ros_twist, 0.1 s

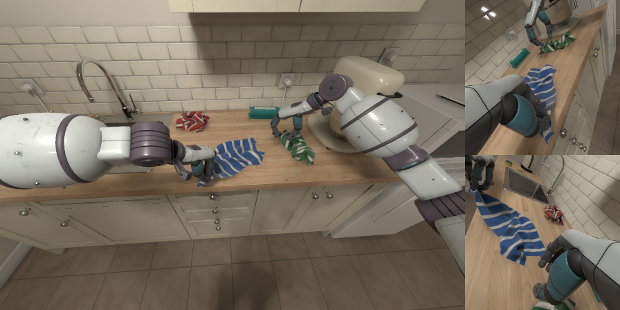R 727 -281 1022, -1 0 -100, 56 83 0, 36, tips 21 30 153, 30 86 154, 6 86 155. L 547 61 997, 0 0 -100, -77 64 0, 0, tips 20 -49 154, 30 -60 154, 5 -63 154. Base. Head -5 45. Camera 195 -7 1448, 70 -6 -71, -9 -100 0

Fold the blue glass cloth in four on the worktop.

right_twist: {linear: {x: 0.000, y: 0.000, z: 0.000}, angular: {x: 0.00, y: 0.00, z: 0.00}}
right_gripper: {position: 0.036}
right_thumb: {thumb_x: 0.000, thumb_y: 0.000, thumb_z: 0.000}
right_index: {index_x: 0.000, index_y: 0.000, index_z: 0.000}
right_middle: {middle_x: 0.000, middle_y: 0.000, middle_z: 0.000}
left_twist: {linear: {x: 0.001, y: 0.024, z: -0.001}, angular: {x: 0.00, y: 0.00, z: 0.00}}
left_gripper: {position: 0.000}
left_thumb: {thumb_x: 0.000, thumb_y: 0.000, thumb_z: 0.000}
left_index: {index_x: 0.000, index_y: 0.000, index_z: 0.000}
left_middle: {middle_x: 0.000, middle_y: 0.000, middle_z: 0.000}
cmd_vel: {linear: {x: 0.000, y: 0.000}, angular: {z: 0.00}}
head: {pan: 0.00, tilt: 0.00}
